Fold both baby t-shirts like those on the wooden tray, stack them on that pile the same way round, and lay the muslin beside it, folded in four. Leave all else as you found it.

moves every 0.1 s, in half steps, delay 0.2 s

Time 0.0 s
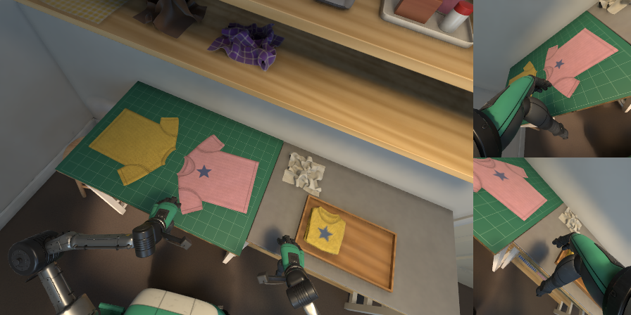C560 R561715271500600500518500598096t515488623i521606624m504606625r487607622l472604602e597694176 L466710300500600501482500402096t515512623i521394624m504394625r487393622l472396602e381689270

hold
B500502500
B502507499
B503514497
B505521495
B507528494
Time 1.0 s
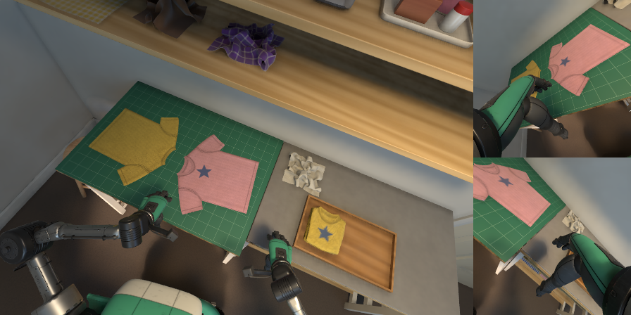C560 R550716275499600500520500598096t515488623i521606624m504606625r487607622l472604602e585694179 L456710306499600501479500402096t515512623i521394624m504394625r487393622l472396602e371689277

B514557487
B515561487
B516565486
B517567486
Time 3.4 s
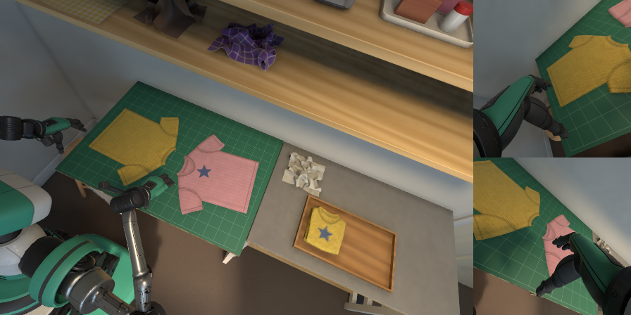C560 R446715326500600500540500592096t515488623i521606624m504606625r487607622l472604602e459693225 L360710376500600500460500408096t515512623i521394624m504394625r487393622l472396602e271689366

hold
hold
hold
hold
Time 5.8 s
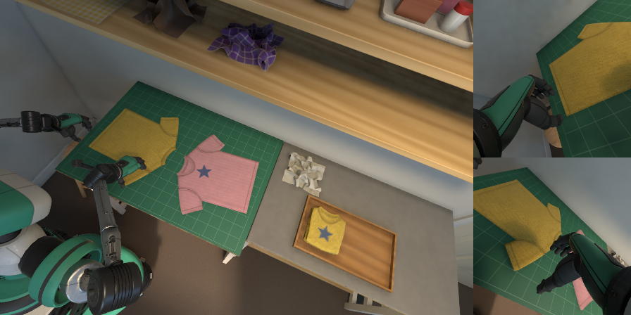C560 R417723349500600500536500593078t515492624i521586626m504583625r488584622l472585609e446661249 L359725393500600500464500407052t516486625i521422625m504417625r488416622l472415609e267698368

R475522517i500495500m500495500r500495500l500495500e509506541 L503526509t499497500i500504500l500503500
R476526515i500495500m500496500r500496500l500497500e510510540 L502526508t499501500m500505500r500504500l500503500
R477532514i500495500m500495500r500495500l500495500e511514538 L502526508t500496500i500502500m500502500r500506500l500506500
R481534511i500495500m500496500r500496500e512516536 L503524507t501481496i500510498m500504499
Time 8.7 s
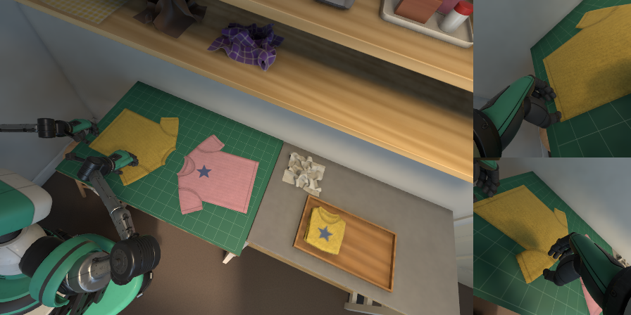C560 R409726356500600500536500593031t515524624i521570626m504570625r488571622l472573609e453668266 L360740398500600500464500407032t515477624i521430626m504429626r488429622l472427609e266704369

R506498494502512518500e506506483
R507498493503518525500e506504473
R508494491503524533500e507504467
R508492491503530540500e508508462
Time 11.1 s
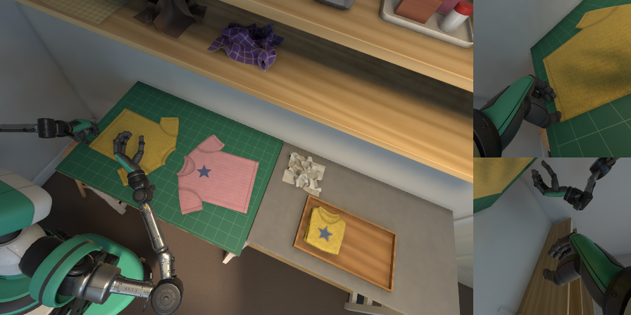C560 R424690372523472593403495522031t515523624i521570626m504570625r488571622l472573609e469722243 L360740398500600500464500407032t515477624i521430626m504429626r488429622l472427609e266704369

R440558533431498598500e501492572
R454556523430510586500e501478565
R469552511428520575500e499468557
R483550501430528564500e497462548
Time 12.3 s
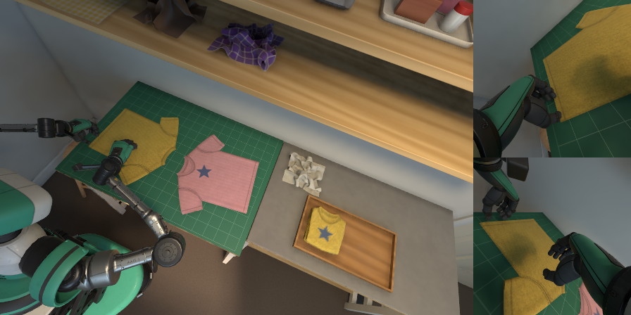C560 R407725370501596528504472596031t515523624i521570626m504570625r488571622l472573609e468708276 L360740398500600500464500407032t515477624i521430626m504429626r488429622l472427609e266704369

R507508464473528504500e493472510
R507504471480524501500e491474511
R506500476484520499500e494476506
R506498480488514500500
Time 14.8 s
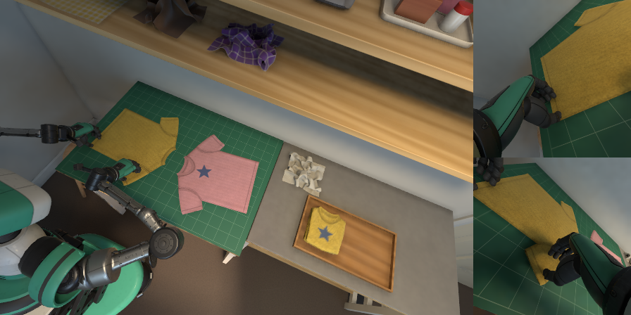C560 R407745357502600503536496593031t515523624i521570626m504570625r488571622l472573609e466703280 L361746397501600503464503407032t515477624i521430626m504429626r488429622l472427609e265705368

hold
hold
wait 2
R500502500 L500502500
R501504498 L500504500
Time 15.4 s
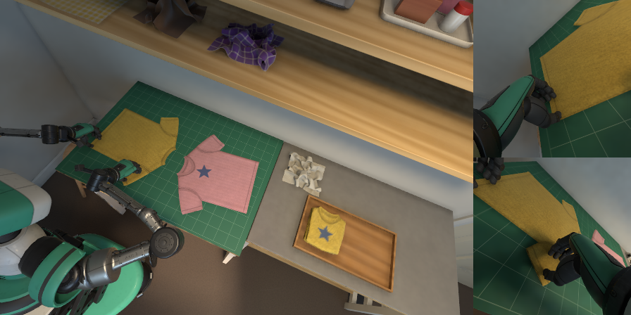C560 R406746357502600504536496593031t515523624i521570626m504570625r488571622l472573609e466704281 L361746397501600503464503407032t515477624i521430626m504429626r488429622l472427609e265706369

R501506498 L500504500
R500506500 L500504500
L500504500
L500506500
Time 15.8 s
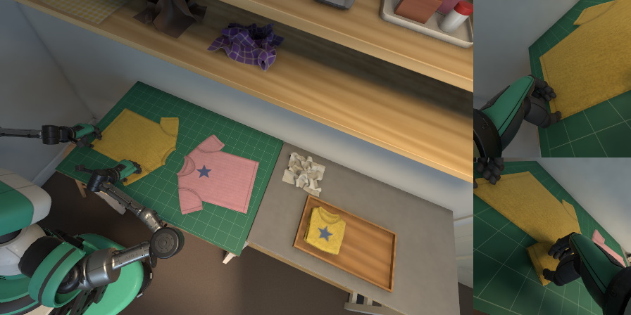C560 R407747357502600504536496593031t515524624i521570626m504570625r488571622l472573609e466705281 L361747397501600503464503407032t515477624i521430626m504429626r488429622l472427609e266706369

L500506500
L500506500
R500504500 L500506500
Li500499499
Rt500499501
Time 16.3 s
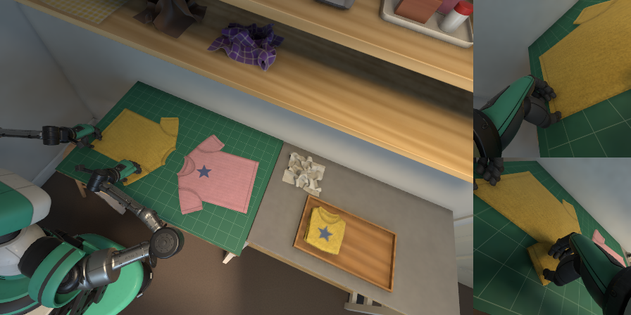C560 R406747357501600503536496593031t515524624i521570626m504570625r488571622l472573609e466705281 L361748397501600503464504407032t515477624i521430626m504429626r488429622l472427609e265706369

hold
Lm499501499
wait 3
Lm500500501
Rt501498500
R500506500499500502500
R502506501496500502500 L502506501497500501500m501500500
Rt500502499i500498499r500495500l500495500 L501506503494500501500i500499500r500503500l500503500
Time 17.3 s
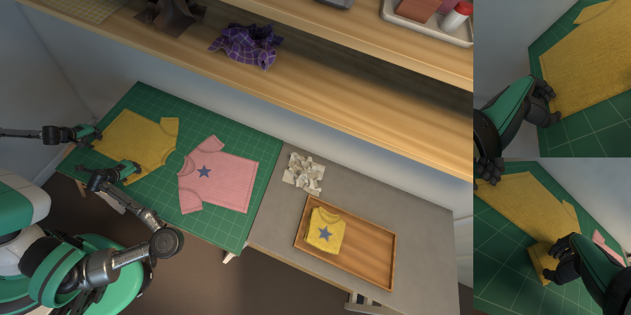C560 R406747357501600503536496593031t515524625i521570626m504570625r488571622l472573609e466705281 L361748397501600503464503407032t515476624i521429625m503430625r488429622l472427609e265707369

R501504503497500501500t500508499i500495499m500498500r500493500l500493500 L502506504t501490498i500504500m501503499r500505500l500506500
R502506504t501519496i500490498m500496499 L502506504t502477493i500510498m500506498
R503506507t503530490i500484496m500492498 L502506504t504464486i499517495m500510497
Rt504534484i499481493m500490496r500498500l500498500 L501504506t504468485i499518494m500510497r500503500l500502500
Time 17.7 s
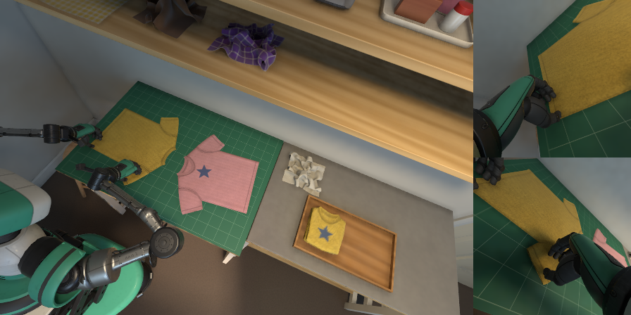C560 R407747358500600501536499593026t515527624i521567625m504569625r488566622l472568609e466705281 L361748398501600501464501407026t515473624i521431625m504432624r488433622l472431609e266707369

R501504503t503522489i499486495m500491498r500497500l500497500 L501504506t502481491i500513496m500508498r500504500l500504500
R501502503t503516492i499487495m500494499r500496500l500496500 Lt502485493i500513496m500507499r500505500l500504500
R501504506t503513494i500487496r500496500l500496500 L502504504i500514496r500504500l501504500
R503506507t503516492i500484495m500496499r500496500l500496500 L501506506t502483492i499516495m500507499r500504500l501504500
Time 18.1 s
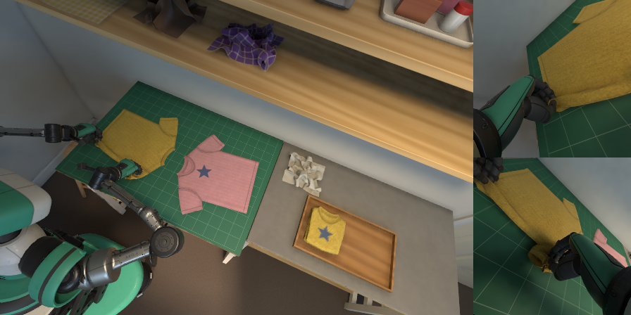C560 R407748358500600501536499593000t515548618i520559623m504559622r488563622l472564609e466705281 L361749399501600501464501407000t517451617i521440623m504441622r488437622l472435609e266707369

Rt503515493i500485495m500496499r500496500l500497500 L501508506t501484492r500504500l500504500
R501506506t503518491i499484494m500495499l500497500 L501508506t502482490i499517494m501506498l500504500
R502508508i499484494r500497500 L503508507t502482491m501506498r500503500l500503500
Rt504521489i499481493m500494498l501498500 L503508507t502480489i499518493m501507497
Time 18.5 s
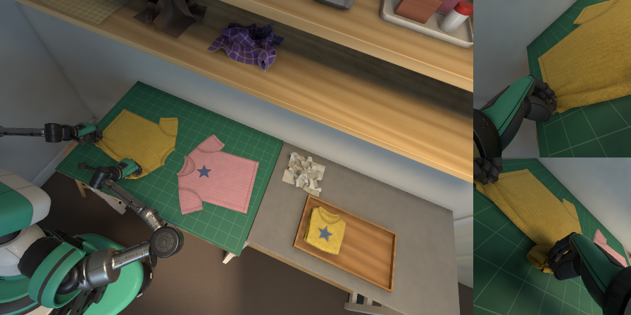C560 R407748359500600502536498593000t516548618i521558624m504557623r488558622l472560609e466705281 L362749399501600501464501407000t518451618i521440624m504444623r488442622l472440609e266707369

R503508507t504522488i499481492m501493498r500498500l501498500 L503508507t502479488r500502500
Rt504523487i497481492r500498500l500498500 Lt502478488i499520492m500508497r500502500l500501500
R498506503t504523487i496482492m501492497r500498500l500497500
Ri497481492r500498500 Ll500501500
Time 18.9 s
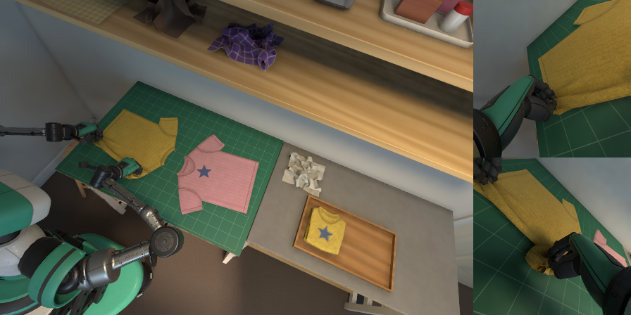C560 R408748360500600502536498593000t516549619i524556624m504556623r488555622l473557609e466705282 L362749400501600501464501407000t518451619i521440624m504445623r488444622l473442609e267707369

R502508501t506524486i499480491m500491496 Lt502478487i498521492r500501500l500502500
Ri493484493m500490496r500498500l500499500 L501508503m501506498
Rl500499500 Lt502477487r500501500
Ri495484492 Li500522491m501506497r500501500l500501500
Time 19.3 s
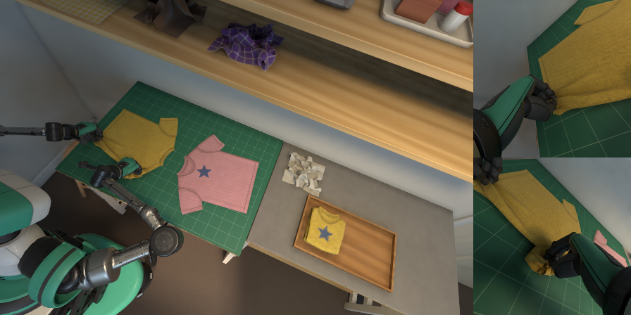C560 R408748360500600502536498593000t515551619i527551623m504557624r488553622l472555609e466705282 L362748400501600501464502407000t517451619i520440625m504448623r488446622l472444609e267707369

R502508501i501481491 Lt503476486r500502500l500501500
Rm502487495 L501508503m500507497
Rt509522487
Rl500499500
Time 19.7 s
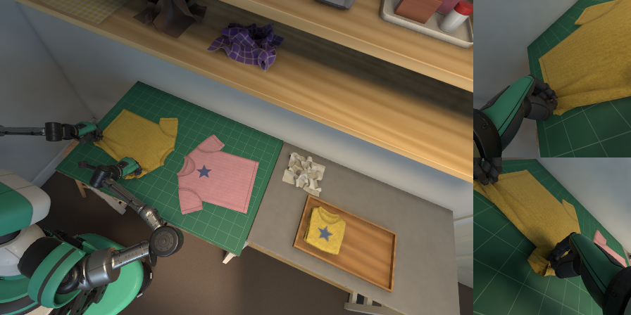C560 R408747360501600502536498593000t511551618i519554624m504559625r488552622l472554609e466705282 L362748400501600501464502407000t519451619i522440625m505448623r488448622l472445609e267707369

Rt508523487 Li497523491l500501500
Rr500499500
Lt502475485
Ri499480491m500487494 L502508501499500502500i497523490m501505497r500501500
Rt508523486
Rm501486494 Lm500506497l500501500
Rr500499500l500499500
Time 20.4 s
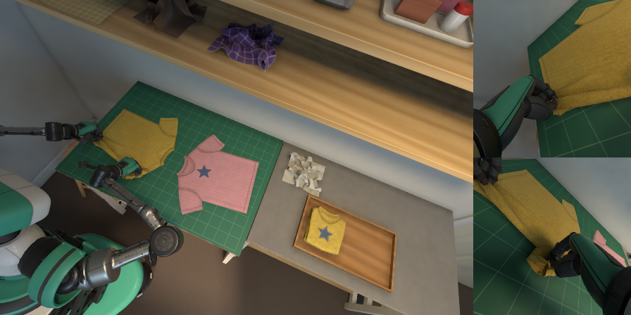C560 R408747360501600502536498593000t511552619i521554625m504559626r488551622l472553609e466705282 L362748400501600501464502407000t519451620i522440626m504450623r488448622l472447609e267707369

hold
hold
Li498524490
Rt507524486
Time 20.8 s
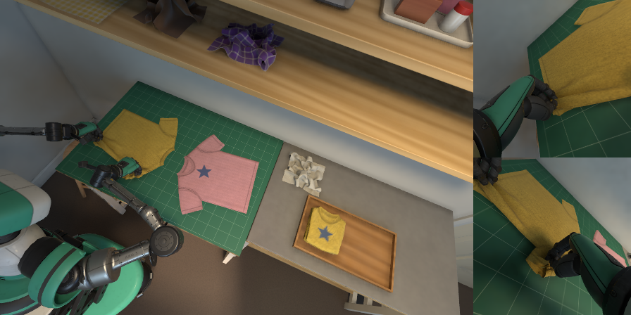C560 R408747360501600502536498593000t512551619i523553625m504559626r488550622l472552609e466705282 L362748400501600501464502407000t518451620i522440626m503451623r488449622l472447609e267707369

Lt502474485
hold
Lr500501500
Lt502474484l500501500
Lm501506497
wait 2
Li497525489
hold
Lt502473484
hold
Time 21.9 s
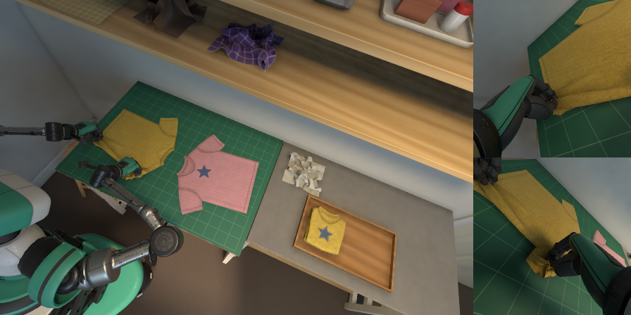C560 R408747360501600502536498593000t513552619i523553625m504559626r488550622l472552609e466705282 L362748400501600501464502407000t519451620i524440626m504453622r488450622l472448609e267707369

Lr500501500
Rt507523485
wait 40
R501500503 L502504501
R501490506 L502498501
R503480509 L503492502
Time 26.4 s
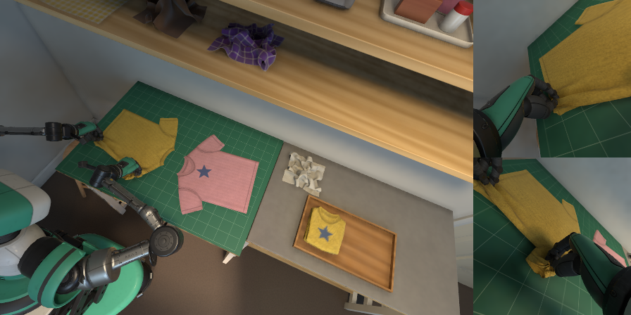C560 R408747360501600502536498593000t513553619i523553625m504559626r488550622l472552609e466705282 L362748401501600501464502407000t519449620i526440626m504455621r488451622l472448609e267707369

R503472509 L502486501
R503470509497498501500 L503482499499500502500
R505470510 L502482501
R507472514 L502484504
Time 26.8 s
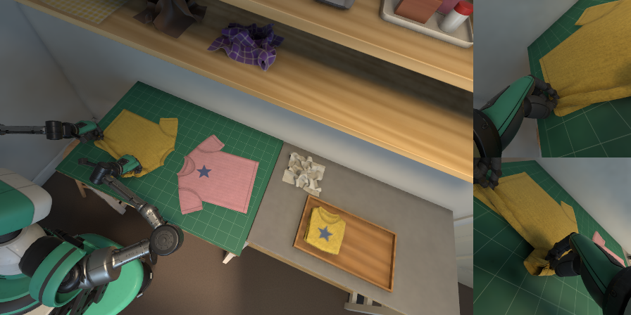C560 R408744362500600501536499593000t513553619i523553625m504559626r488550622l472552609e465704283 L362747401501600501464501407000t519449620i526440626m504455621r488451622l472448609e268706370

R508474517499500502500 L501484506499500502500
R509474520496500502500 L503484507
R513474525494500501500 L505482508497500501500
R515476531493500503500 L507482512494500501500
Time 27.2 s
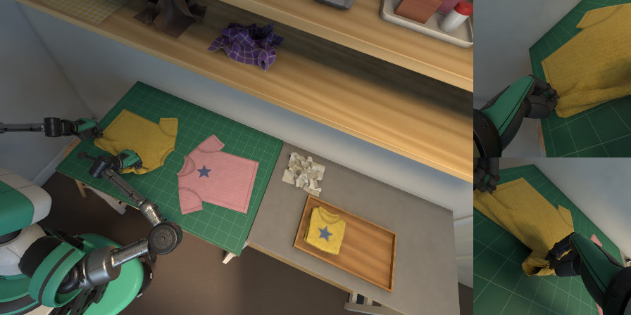C560 R410738365500600499535501594000t513553619i523553625m504559626r488550622l472552609e464702284 L362743402499600500464500407000t519449620i526440626m504455621r488451622l472448609e269705370

R517476537493500503500 L508482517493500503500
R519478541491500503500 L511482524493500503500
R520482542491500503500e483484527 L511480526493500503500i493524490l500501500
R522488543491500503500 L513480528493500503500t504477485m501503499
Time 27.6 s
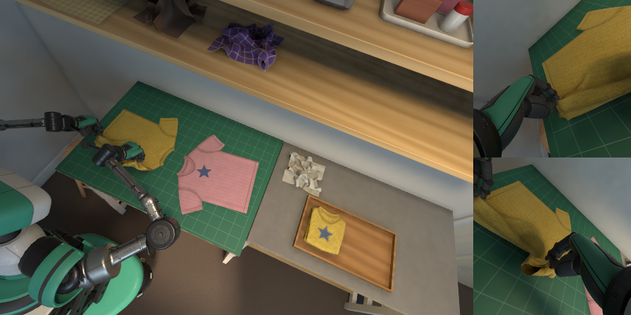C560 R412732371498600495535506593000t513553619i523553625m504559626r488550622l472552609e462700288 L363740403498600496464495407000t518449620i526441626m504455621r488451622l472448609e272704371

R520490542491500503500 L514478530494498501500t504477485e526484505
R519496541491500503500 L514478530494498501500t505476485i496521490r500501500
R518502538493500503500 L514478533496500499500t505475484m500504498l500501500
R519510536493500503500 L514482533496500499500
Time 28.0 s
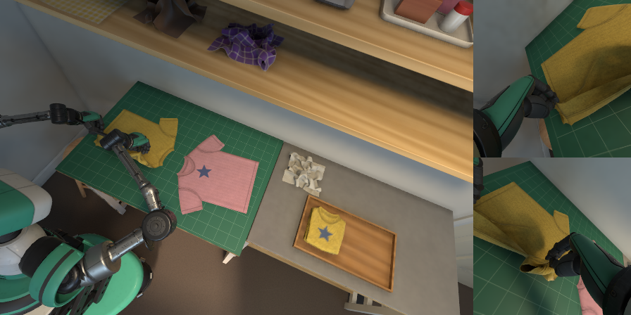C560 R416729379495599487535514593000t513553619i523553625m504559626r488550622l472552609e458698294 L365739407494599489464487407000t515447620i523446626m504454622r488451622l472449609e277703372

R519512536493500503500 L514482533496498499500t506474484i497523489m501505498r500501500l500502500
R518516535493500503500 L513486532496498499500t506473483
R515518531493500503500 L513488532496498499500
R514520530494502501500 L514490530496500499500t506471482
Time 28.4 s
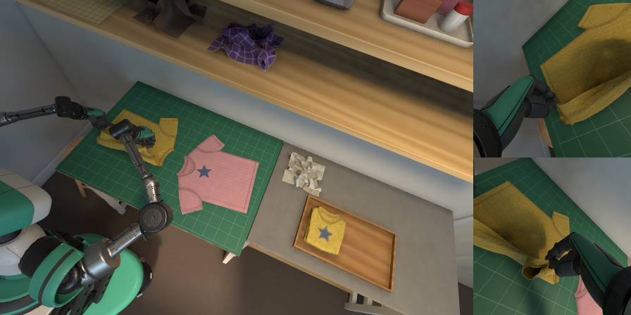C560 R420729387493598481534520592000t513553619i523553625m504559626r488550622l472552609e455699300 L367739411492598482465481408000t514448620i522445626m504457620r488452622l472450609e281702373

R513520528494502501500 L511504519493500503500
R513520525494500501500 L507510514493500503500
R510514518 L503506509
R505506508 Lr500497500l501496500
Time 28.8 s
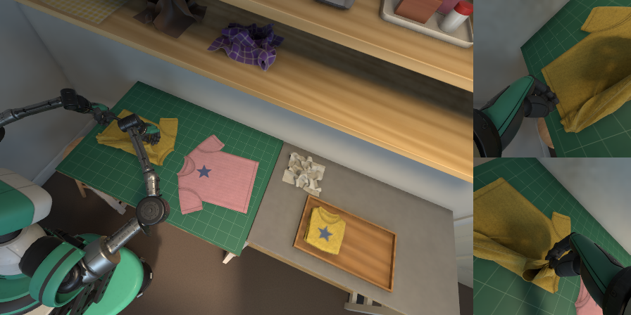C560 R423733394491597477535525590000t513553619i523553625m504559626r488550622l472552609e451700305 L370738416491597478465476409000t515447621i523447625m505459619r488453622l472452609e287702374

hold
Ll500496500
Lt504476486i497519491m500499502
R502502504 L498498499t503482488i498515493m499498502r500498500l500498500
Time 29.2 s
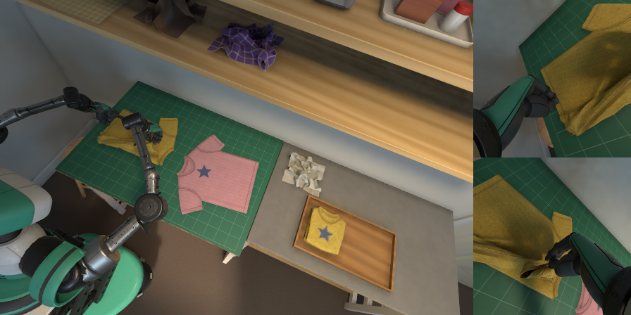C560 R424735396491596475534526590000t513553619i523553625m504559626r488550622l472552609e450701307 L370739418490597476465474410000t515447621i523447625m505459619r488451622l473449609e289702374

R505504508497500501500 L498496496503500499500t501496496i499508497m499493504
R506506513496500502500 L497494493504500498500t499516502i500496501m498486506r500492500l500494500
R508508517496500502500 L497494493504500498500t498521505i498490503m498488505r500497500l500497500
R508510517496500502500 L495494492504500498500t497523505i499490503m498486506r500494500l500494500
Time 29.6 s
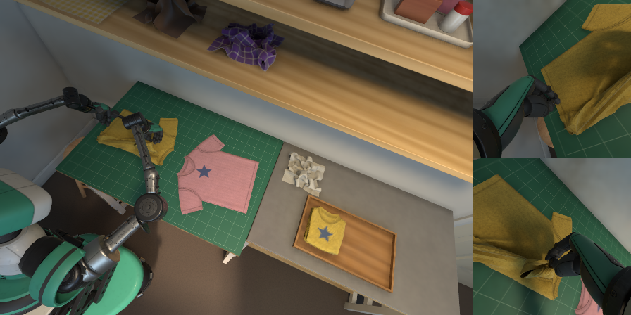C560 R425736397491596475534527590000t513553619i523553625m504559626r488550622l472552609e449701308 L370739417490597477465475410000t516443618i525451624m504457621r488448622l473446609e288702374

R508512517496500502500 L497494491507500497500t497521505i501490503m497486507r500498500l500497500
R506514516497500501500 L496492488507500497500t497525505i501489502m497485506r500494500l500493500
R507516514496500499500 L495492490507500497500t497516503i500495500m498488504r500497500l500497500
R506518513 L495492490507500497500t499508501i499495500m500491501r500495500l500495500
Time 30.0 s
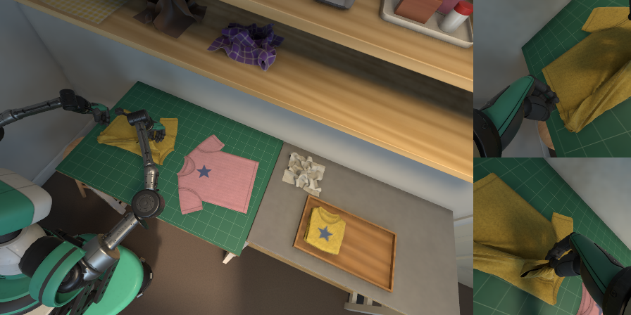C560 R426738400489595472534530589000t513553619i523553625m504559626r488550622l472552609e446702311 L369738416492598481465479409000t516453619i524442627m504453622r488442622l473440609e285702374

R507518512496500502500 L495492490507500497500t501502501i498498499m499494501r500499500l500498500
R506516509 L494492487507500497500t501505502i498496499m500492501r500495500l500494500
R503514507497500501500 L494492487508500498500t501502501i499499499m499497500r500497500l500498500
R502508504t506517490i497484492m500488494r500502500l500502500 L496492488508500498500t501505501i499495499m499494500r500495500l500494500
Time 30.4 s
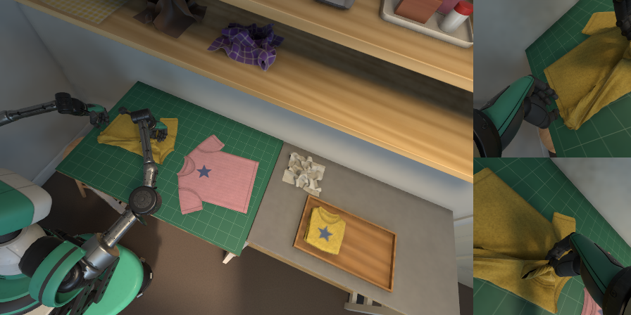C560 R428742403488594469534533588000t513553619i523553625m504559626r488550622l472552609e443704314 L368736414495599486464485408019t513471622i523435627m502438626r488437622l472435609e282702373

R502500501t504503499i497492497m500492497r500504500l500503500 L496492488507500497500t501501501i500498500m500497500r500498500l500499500
R502494501t502484505i498505500m500501499r500508500l500508500 L496492488507500497500t501505500i499495499m500494500r500494500l500494500
R502490501t502480506i497508501m500502499r500505500l500508500 L495492490507500497500t501508500i500492500m499491500r500494500l500491500
R502482504506500499500t503478505i498509500r500508500l500507500 L495492490507500497500m499492500r500494500
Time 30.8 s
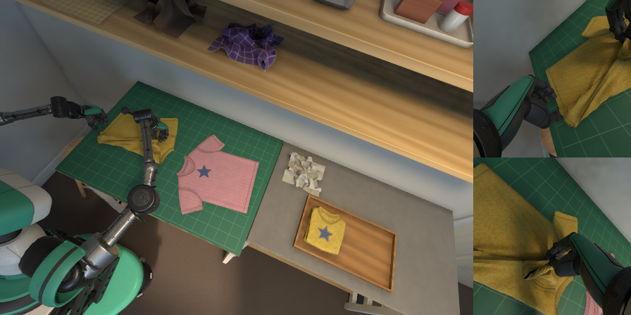C560 R428744404488594468533535588000t513552619i525552625m504559626r488551622l472553609e441705316 L367735412497600491464491407028t514475624i522431626m501432626r487433622l472430609e279702372

R503470507512500496500t501488502i498506500r500504500 L495494490507500497500m500495500r500494500
R505456508519500493500t500494500i499505500m500504500r500507500l500506500 L495494490506500499500
R506442506525500490500t500493500i500508500m500509500r500510500l500509500 L497494491504500498500
R506440502528500490500t500489500i500512500m500514500r500513500l499514500e528474471 L497494493504500498500
